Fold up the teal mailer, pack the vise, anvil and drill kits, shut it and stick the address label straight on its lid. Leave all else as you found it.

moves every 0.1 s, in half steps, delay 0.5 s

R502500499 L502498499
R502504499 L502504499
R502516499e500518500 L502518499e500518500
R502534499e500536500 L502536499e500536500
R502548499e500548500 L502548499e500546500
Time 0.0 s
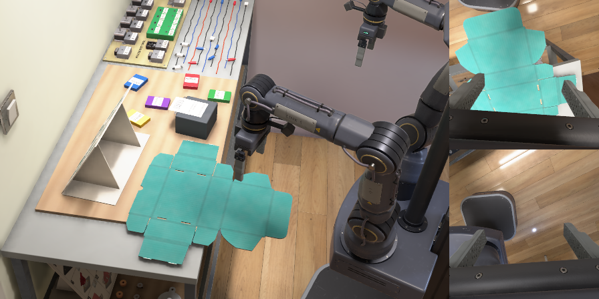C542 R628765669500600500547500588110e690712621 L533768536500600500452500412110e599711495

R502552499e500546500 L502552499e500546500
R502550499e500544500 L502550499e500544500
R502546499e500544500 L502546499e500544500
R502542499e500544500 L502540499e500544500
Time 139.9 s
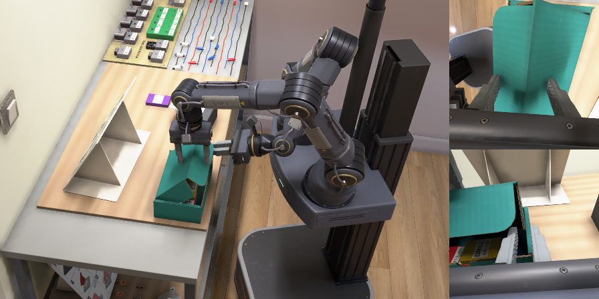C542 R507804591405529514516502599018e590717606 L496795567509600499401509513065e559712539

L488546502501500511500
R497512502500500496500 L486546503501500511500
L492540502501500513500
L503532501502500520500
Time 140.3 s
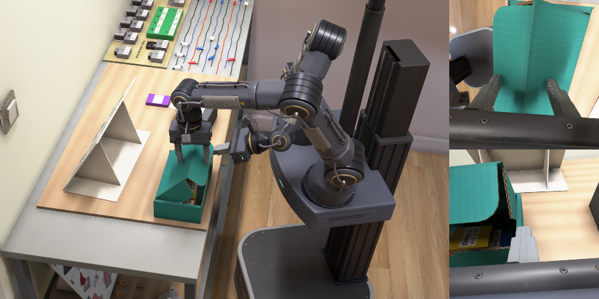C542 R505810594409540512513500599000e583715607 L495796567509600499401509513066e559712539

R499512503 L511528499502500520500
L514524497502500515500
L512516498500500509503
hold
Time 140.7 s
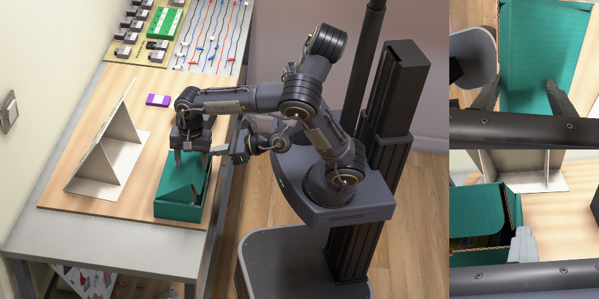C542 R505811594409539512513500599000e583716606 L494803567503600500401503513063e558713539

R499512503 L506504499
hold
hold
hold
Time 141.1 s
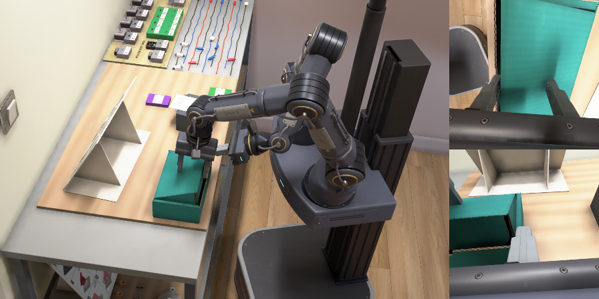C542 R505811594409539512513501599000e583716606 L495808567489599501402489513063e563711537

L504506500500498491500
L504510500498498485500
L508516498496500477500
L511520499496500468500
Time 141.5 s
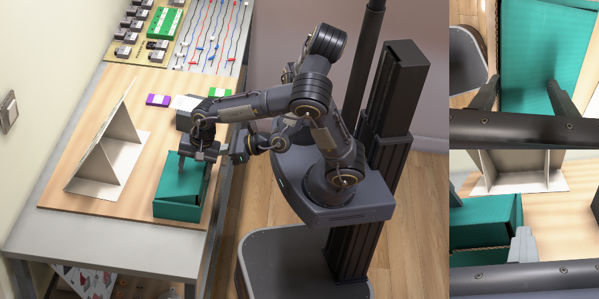C542 R505811594409539512513501599000e583716606 L496809567487599502402487513067e564710537

L509526500496498468500
L506528499496498472500
L504520500497500483500
L506518499499500489500
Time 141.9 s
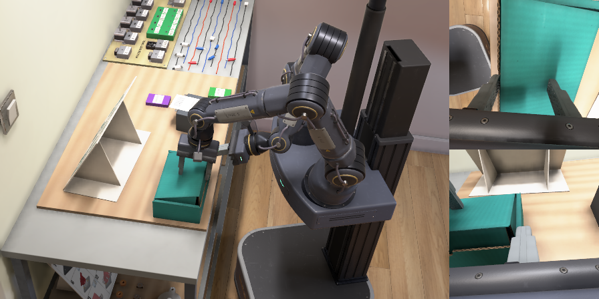C542 R505811594409539512513501599000e583716606 L496809567493600501401493513067e562711537

hold
hold
R506488506 L506486499
R512466516501502493500 L504452502501496493474
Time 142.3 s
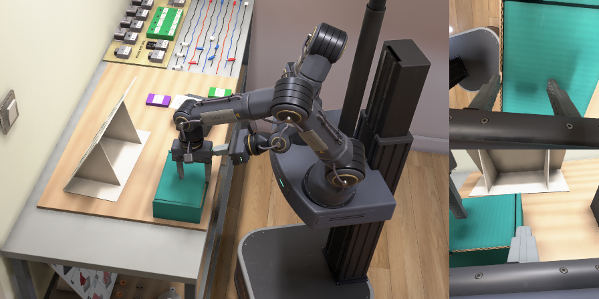C542 R505811594409539512513501599000e583716606 L497812567510599499401510512066e553715539

R526454545496514489500 L485432522513480495500
R543458575493530483530 L469430543527460499500
R550476591495538482500 L459436553535450496500
R550490596496540484500 L457438557536450495500
R551498598497542486500 L455444562541452491500
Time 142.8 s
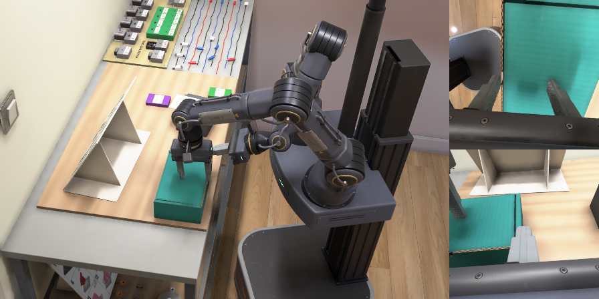C542 R505809595409540512513500599000e583715607 L497810566512599499402512512066e553716539

R548500592498542488500 L456452571542456485500
R532500560501528493500 L461478582540460477500
L467502592539464468500
L476520594538468462500
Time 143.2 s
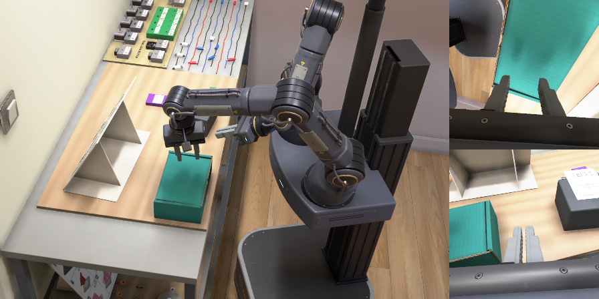C542 R513802609418550528533501595012e582705624 L491796575512597520402515488040e554715538

L478526595538472458500
L480528594535474457500
L478530595534474455500
L478530598535476452500
